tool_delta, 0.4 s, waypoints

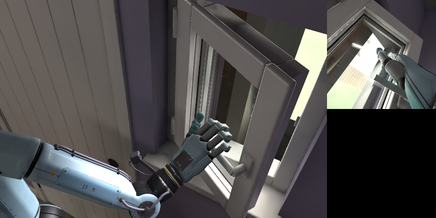R 131 658 515, 78 31 54, 27 -95 15, 0, tips 64 95 80, 23 80 105, 4 84 111, -13 79 106, -31 69 91. Camera 2205, 0 73 69, 100 1 0

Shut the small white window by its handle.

R502463522i500500501m500500500r500500500l500500500
